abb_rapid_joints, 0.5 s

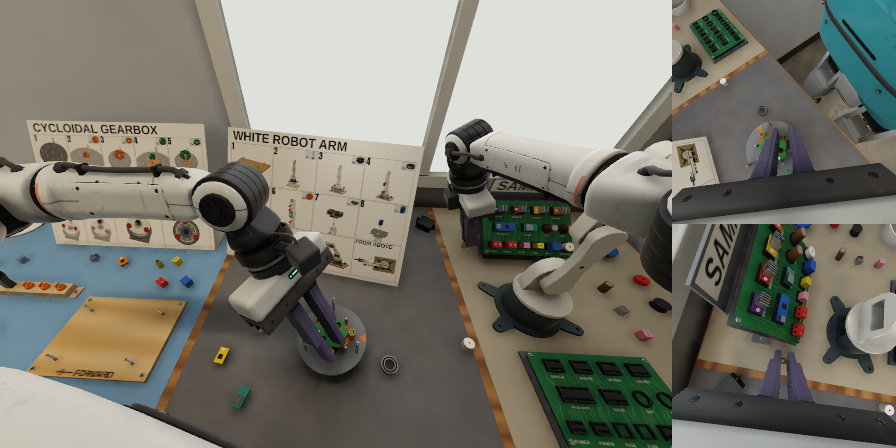R joints 94 -1 -117 38 -86 83 111, 639 -150 54, 11 -33 -94, -95 -31 0, 11. L joints 81 55 -84 134 99 -68 152, 289 78 102, -12 -45 -88, -97 25 0, 18. Torso joints 320. Base. Head 18 44. Camera 149 25 494, 69 22 -69, 31 -95 0
T_ROB_R: MoveAbsJ [93.8,-0.6,-116.7,38.1,-85.5,83.4,110.6], vmax, fine, tool0;
T_ROB_R: g_MoveTo 10.6;
T_ROB_L: MoveAbsJ [81.2,55.5,-83.8,134.4,98.6,-67.8,151.5], vmax, fine, tool0;
T_ROB_L: g_MoveTo 17.6;
Set_torso [320.4];
Set_base [0.0,0.0,0.0];
Set_head [17.9,43.6];

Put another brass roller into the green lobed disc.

T_ROB_R: MoveAbsJ [105.3,7.4,-111.4,62.8,-82.8,86.7,108.5], vmax, fine, tool0;
T_ROB_R: g_MoveTo 0.0;
T_ROB_L: MoveAbsJ [84.2,70.6,-77.9,135.4,106.4,-77.4,138.4], vmax, fine, tool0;
T_ROB_L: g_MoveTo 30.3;
Set_torso [322.2];
Set_base [-0.1,0.0,0.0];
Set_head [17.8,43.6];
